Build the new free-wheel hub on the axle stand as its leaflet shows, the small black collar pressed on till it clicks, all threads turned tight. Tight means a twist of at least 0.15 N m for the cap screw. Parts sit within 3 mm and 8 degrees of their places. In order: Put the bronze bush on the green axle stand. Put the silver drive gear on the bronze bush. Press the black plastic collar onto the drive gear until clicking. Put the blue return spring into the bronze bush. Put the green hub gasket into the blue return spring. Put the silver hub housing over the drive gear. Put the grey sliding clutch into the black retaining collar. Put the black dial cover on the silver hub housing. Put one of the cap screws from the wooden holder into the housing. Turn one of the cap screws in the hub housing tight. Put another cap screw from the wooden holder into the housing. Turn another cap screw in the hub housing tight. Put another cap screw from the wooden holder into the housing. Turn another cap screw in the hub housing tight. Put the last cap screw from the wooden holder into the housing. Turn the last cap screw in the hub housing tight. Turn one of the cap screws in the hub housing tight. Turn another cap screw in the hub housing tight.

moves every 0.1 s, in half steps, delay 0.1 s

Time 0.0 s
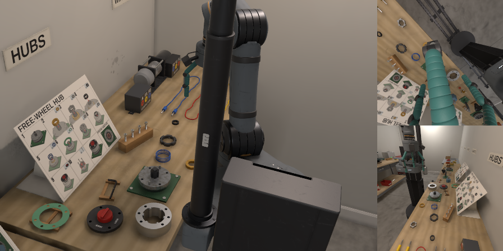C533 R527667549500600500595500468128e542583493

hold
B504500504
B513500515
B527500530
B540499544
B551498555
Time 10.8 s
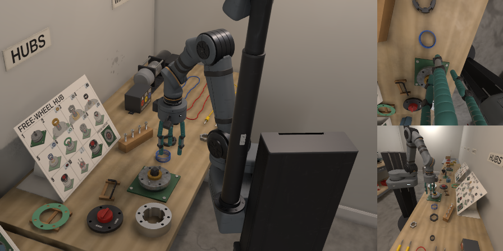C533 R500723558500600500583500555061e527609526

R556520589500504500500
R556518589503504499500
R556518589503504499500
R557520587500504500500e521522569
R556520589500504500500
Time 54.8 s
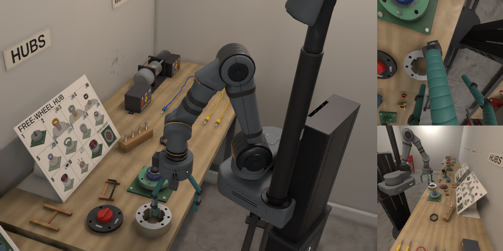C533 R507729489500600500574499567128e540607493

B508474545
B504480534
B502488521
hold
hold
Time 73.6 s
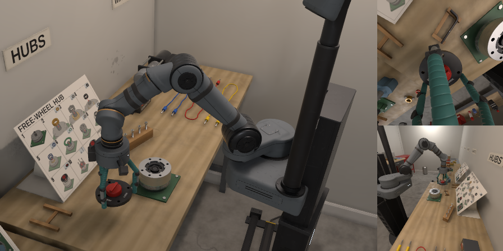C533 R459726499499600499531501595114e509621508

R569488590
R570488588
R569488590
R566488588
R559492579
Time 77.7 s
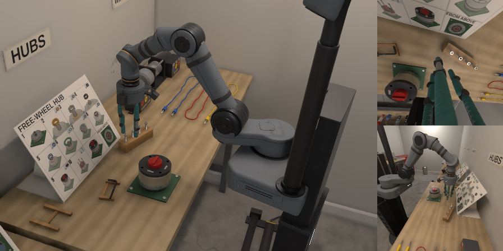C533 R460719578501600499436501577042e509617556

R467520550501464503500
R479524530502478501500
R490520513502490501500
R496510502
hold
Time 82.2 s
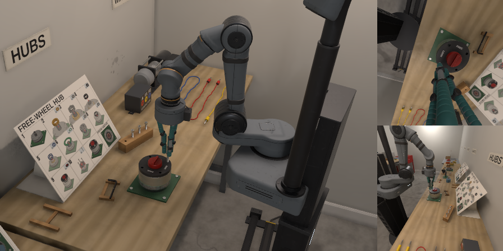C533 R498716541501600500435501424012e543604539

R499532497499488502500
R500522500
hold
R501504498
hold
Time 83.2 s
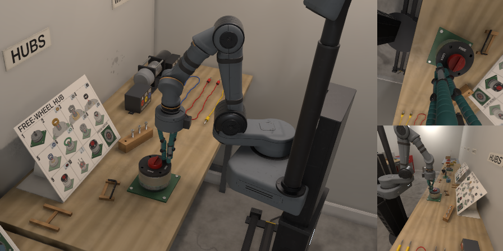C533 R497722541499600500427500432012e537604539

R499504497498610499500
R499504497500612500500
R501502498500612500500
R501502498500614500500
R501502498498614499500
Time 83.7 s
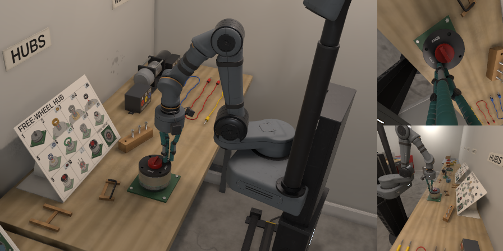C533 R497722541500600501403500525012e537605534

R501502498499614502500
R501502498499614502500
R501502498500612500500
R499502497498614499500
R501502498499614502500
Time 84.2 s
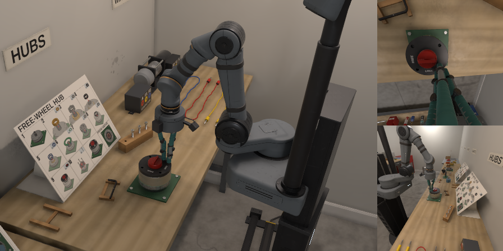C533 R497722541500600501472499596012e536605530

R501502498499614502500
R501502498500612500500
R499502497498612499500
R501502498500614500500
R501502498500614500500
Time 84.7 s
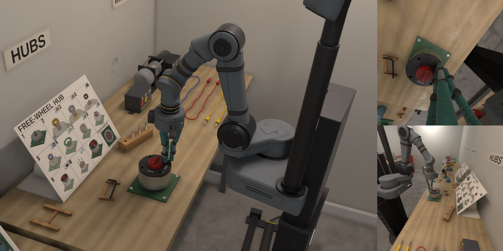C533 R497722541500600500576500565012e536606527

R501502498500614500500
R501500498499614502500
R501500498499614502500
R499500497500612500500
R499500497500612500500
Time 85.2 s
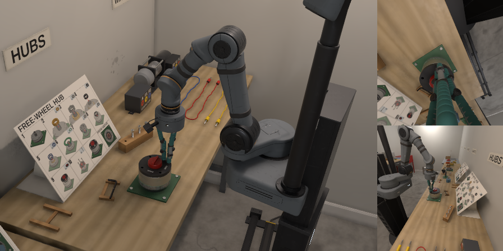C533 R497723541500600500597500477012e536607525

R499500497500612500500
R501500498500606500500
R501500498500582500500
R501500498500554500500
R501500498500526500500
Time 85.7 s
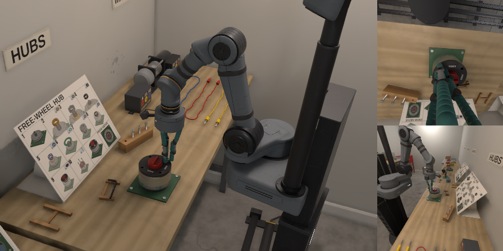C533 R497723541500600500540500408012e536607524

R501500498500508500500
hold
hold
R501500498500500500510
R501500498500500500505
hold
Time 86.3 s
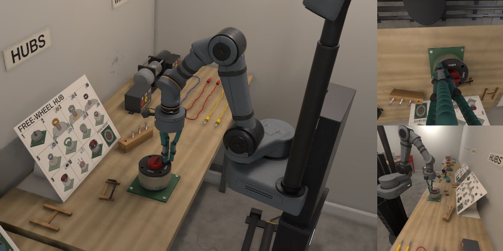C533 R497723541500600500536500407012e536607523

hold
R499492502500490500500
R499480502500476500500
R500478500500450500500
R500488500500420500500
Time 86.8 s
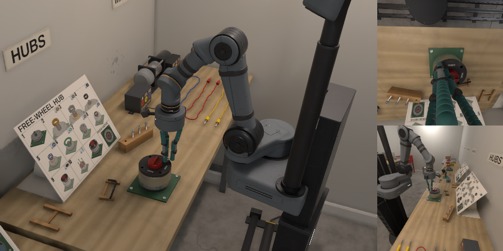C533 R497721541500600500544500410017e537607523

R500498500500402500500e500500500
R500502500499396497500
R500500500501394498500
R500500500500394500500
R499500502498396499500
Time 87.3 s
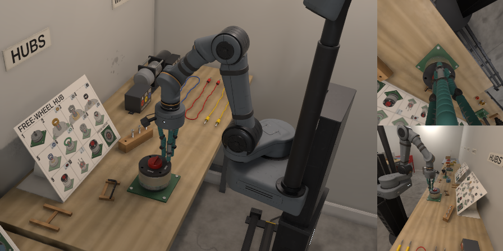C533 R498719541500600501599500485017e538606524

R499500502498394499500
R500500500500394500500
R500500500500396500500
R500500500500394500500
R500500500498394499500
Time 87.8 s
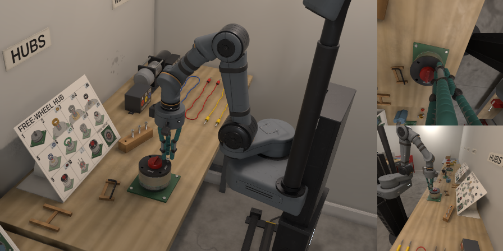C533 R498719541500600501574500567017e538605526

R500500500498396499500
R500500500500396500500e501500506
R500500500500394500500
R501500498500394500500
R500500500500394500500
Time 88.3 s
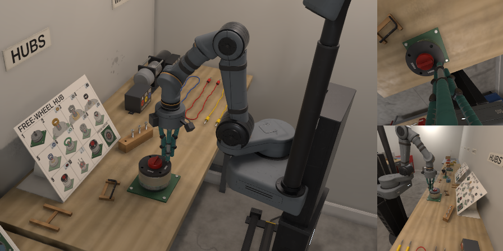C533 R497719541500600500486500599017e539605528

R499500502500394500500
R500500500499396497500
R500500500499396497500
R499500502500396500500
R500500500500394500500e503500511
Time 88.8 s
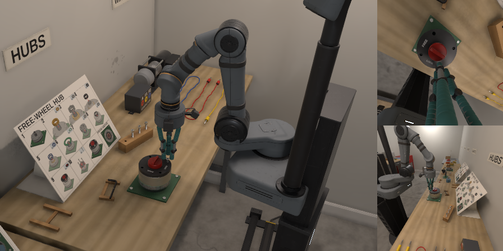C533 R497719541500600500410500543017e539604532

R500500500500394500500
R500500500500396500500
R500508500498410499500
R500522500498436499500
R500524500500464500500
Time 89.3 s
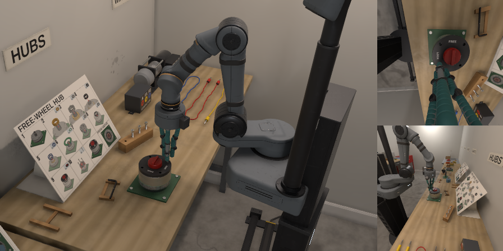C533 R497720541500600500412500453017e539604537

R500514500500484500500
R500502500500506500490
R500498500499526502500
R500500500499552502500
R501500498500580500500
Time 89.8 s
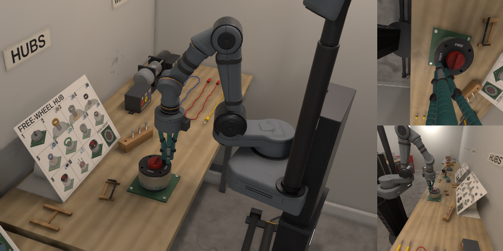C533 R497723541500600500416500445013e537605538

R501500498500598500500
R501500498500604500500e496502476
R501500498500606500500
R501500498500606500500
R501500498500606500500
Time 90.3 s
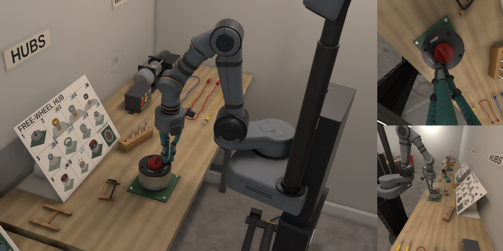C533 R497723541500600500404500529012e536605533

R501500498500604500500
R501500498500604500500
R501500498499606502500
R501500498499606502500
R501500498500606500500
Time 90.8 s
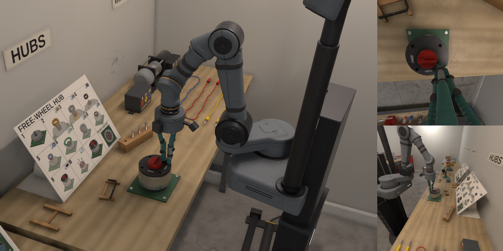C533 R497723541500600500470500595012e536605530

R501500498500604500500
R501500498499606502500
R501500498499606502500
R501500498500606500500
R501500498500604500500
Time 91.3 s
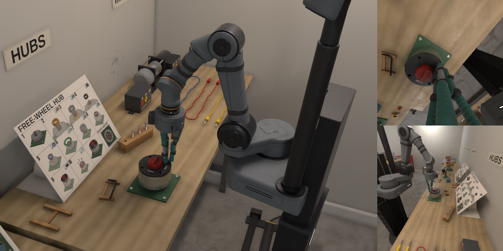C533 R497723541500600500563500578012e535606527

R501500498500604500500
R501500498500606500500
R501500498500606500500
R501500498499606502500
R501500498499604502500
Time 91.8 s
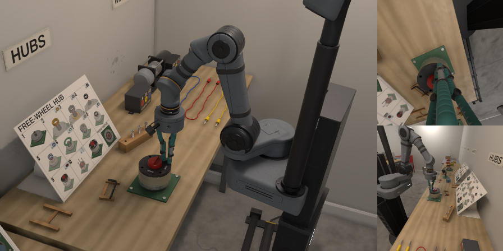C533 R497723541500600500600500491012e535607525

R501500498500604500500
R501500498500606500500
R501500498500592500500
R501500498500564500500
R501500498500538500500
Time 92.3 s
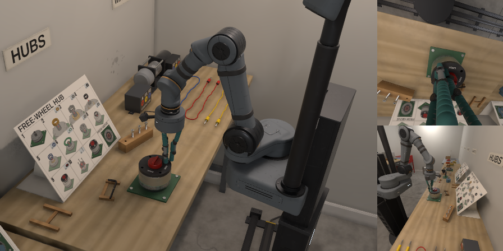C533 R497723541500600500552500414012e536607524

hold
hold
hold
R501500498500500500510
R501500498500500500504
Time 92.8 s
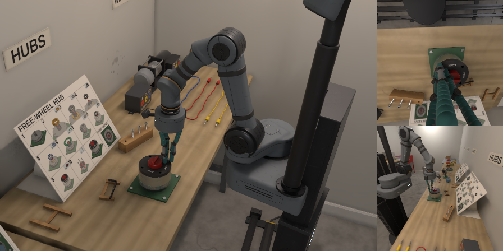C533 R497723541500600500536500407012e536608524

hold
R500500500500498500500
R499492502500490500500
R499478502500474500500
R500476500500450500500
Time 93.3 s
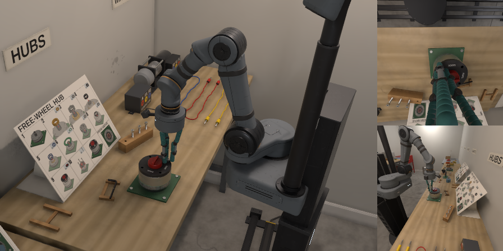C533 R497722541500600500541500409016e536607523

R500488500500420500500
R500498500499400497500e498502499
R500500500499396497500
R501500498500394500500
R499500502499394502500
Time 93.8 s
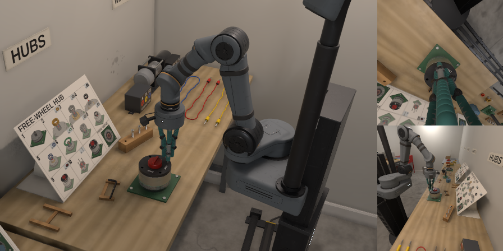C533 R498719541500600500594500466016e538607523

R499500502500394500500
R500500500500394500500
R501500498500394500500
R500500500500396500500
R499500502499396497500
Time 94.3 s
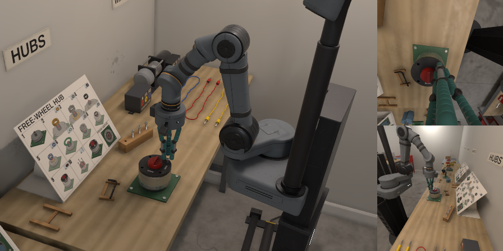C533 R498719541499600500580500560016e538606525

R500500500499394497500
R500500500500394500500
R500500500500394500500
R500500500498394499500
R500500500498396499500
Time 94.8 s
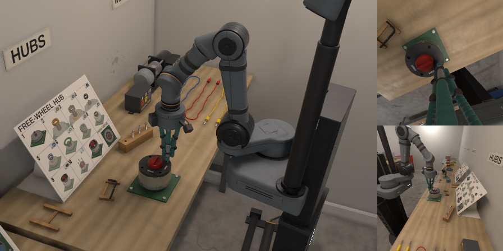C533 R497719541500600500485500599016e538605528

R500500500500396500500
R500500500500394500500e499500509
R500500500500394500500
R500500500500396500500
R499500502500396500500
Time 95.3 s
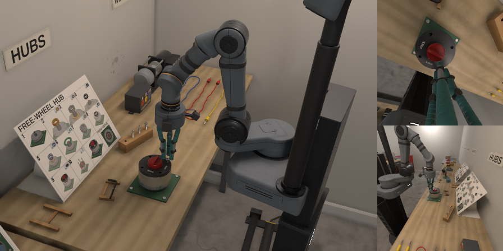C533 R497719541500600500414499552016e539604531

R500500500499394497500
R500500500499394497500
R500500500500394500500
R500508500499410502500
R500522500500436500500
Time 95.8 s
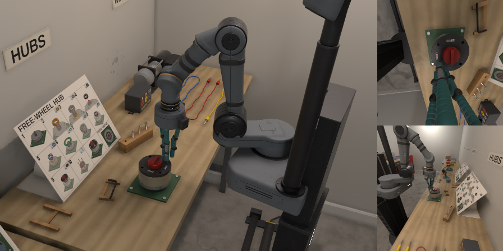C533 R497719541500600501409500458016e539604536

R500524500500464500500
R498514499500484500500
R500502500500506500491
R502498501500526500500e499500490
R500500500499552502500
